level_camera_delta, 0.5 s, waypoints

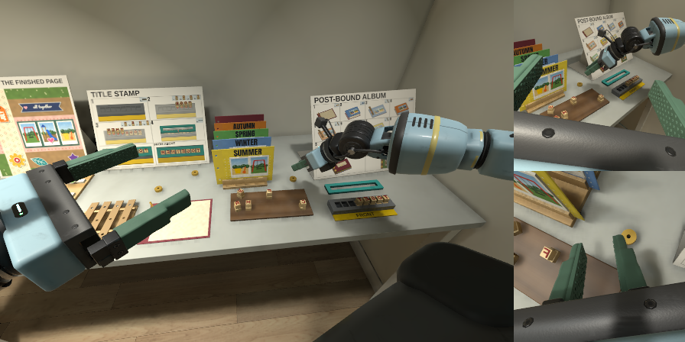R 137 412 527, -48 74 47, 73 4 68, 29. L -131 167 193, 65 7 76, 75 9 -65, 110. Base. Camera 1327, 0 64 77, 100 0 0

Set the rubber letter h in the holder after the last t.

R392528443507432508500 B500500500
